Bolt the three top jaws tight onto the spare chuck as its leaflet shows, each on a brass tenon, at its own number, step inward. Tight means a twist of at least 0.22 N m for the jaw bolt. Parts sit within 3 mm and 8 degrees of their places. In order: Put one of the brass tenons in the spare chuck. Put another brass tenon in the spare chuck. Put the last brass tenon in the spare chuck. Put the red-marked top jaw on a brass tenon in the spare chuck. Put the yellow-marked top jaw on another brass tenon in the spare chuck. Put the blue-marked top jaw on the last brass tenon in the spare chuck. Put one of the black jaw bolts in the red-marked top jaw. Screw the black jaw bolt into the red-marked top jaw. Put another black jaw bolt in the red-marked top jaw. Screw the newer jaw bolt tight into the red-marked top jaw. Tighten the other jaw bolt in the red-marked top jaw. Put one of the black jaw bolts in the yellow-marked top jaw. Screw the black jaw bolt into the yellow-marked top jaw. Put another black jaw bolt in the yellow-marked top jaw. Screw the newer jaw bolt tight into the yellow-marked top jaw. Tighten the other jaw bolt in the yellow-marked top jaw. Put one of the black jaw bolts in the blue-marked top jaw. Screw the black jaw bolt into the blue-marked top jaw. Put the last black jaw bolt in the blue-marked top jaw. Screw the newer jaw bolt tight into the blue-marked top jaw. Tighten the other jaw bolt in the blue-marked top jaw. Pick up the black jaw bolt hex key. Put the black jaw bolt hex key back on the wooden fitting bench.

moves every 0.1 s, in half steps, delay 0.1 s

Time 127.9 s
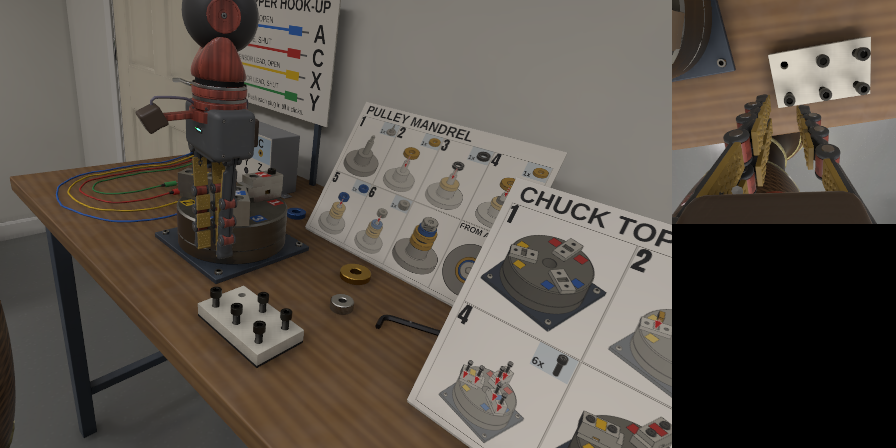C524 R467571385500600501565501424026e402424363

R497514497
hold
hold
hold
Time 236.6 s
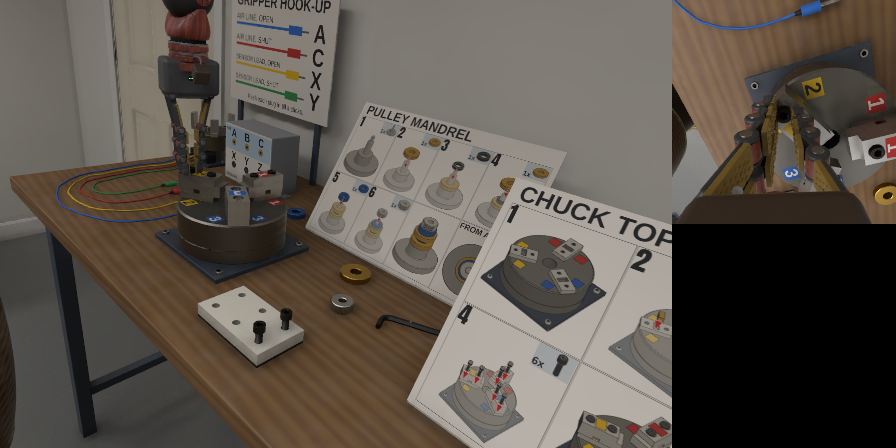C524 R440564447500600500590500544014e391425386

R500496498500618500500
R500496498500618500500
R500496498500620500500
R500496498500620500500
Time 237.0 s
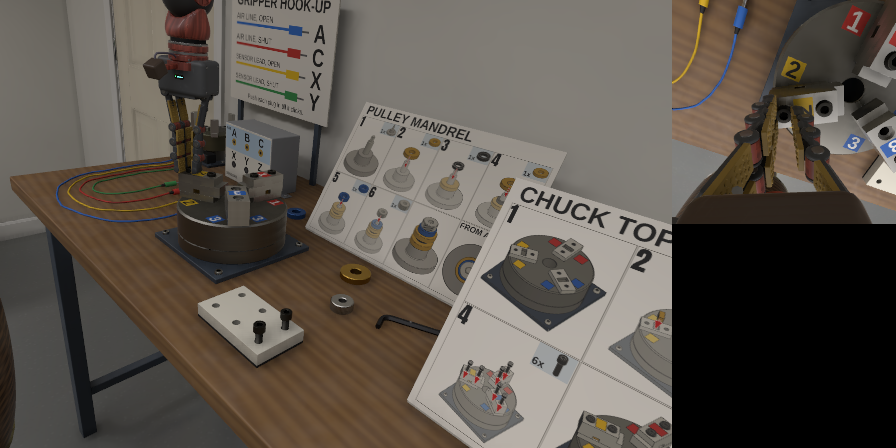C524 R440564447500600500590500457014e391425386

R500498498500620498500
R500498498500620498500
R501498496500618498500
R501498496500618500500
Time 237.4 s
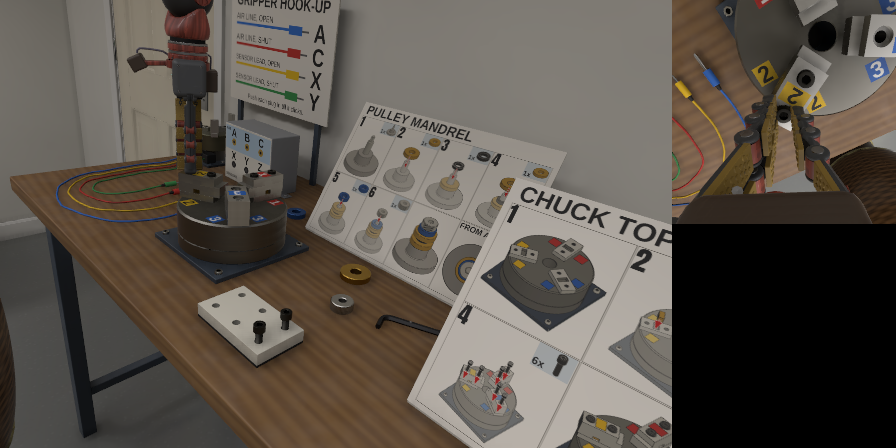C524 R440564447500600500522500403014e391425386

R501498496500620498500
R501498496500620498500
R501498496500618498500
R501498496500618500500
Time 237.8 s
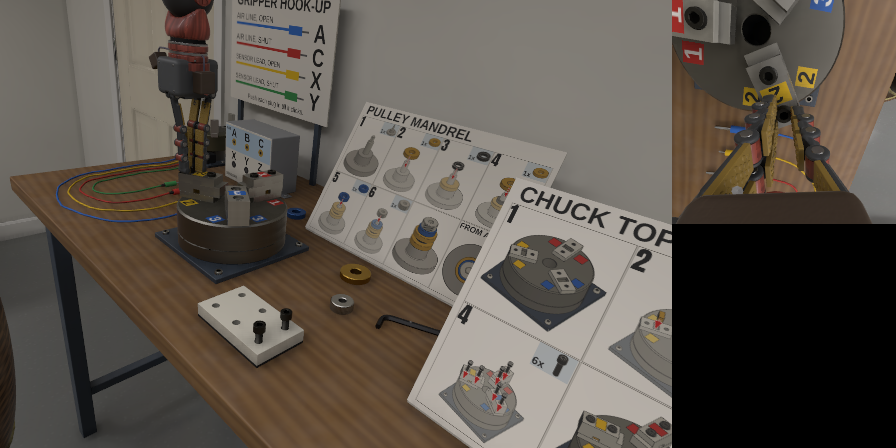C524 R440564448500600500438500421014e391425386

R501498496498620500500
R499498496499620498510
R499498496499620498508
R499498496500602500500
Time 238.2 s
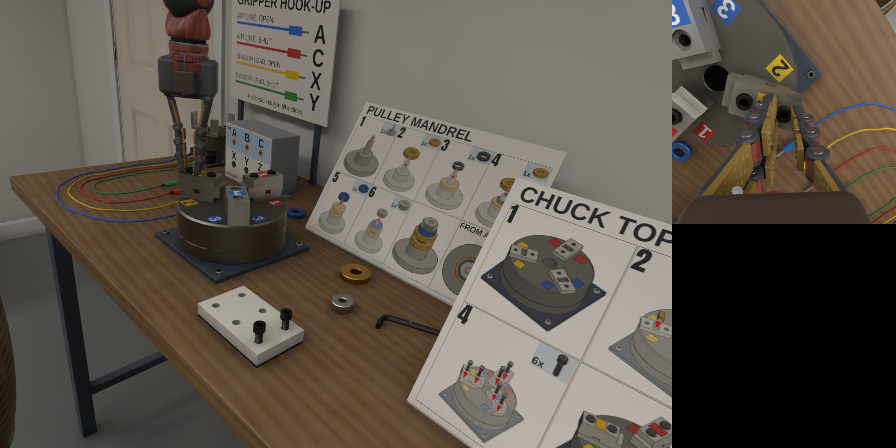C524 R440564448500600500400500499014e391425386

R499498496500520500500
R499498496498432500500
R497498495498388500500
R498498500500378500500
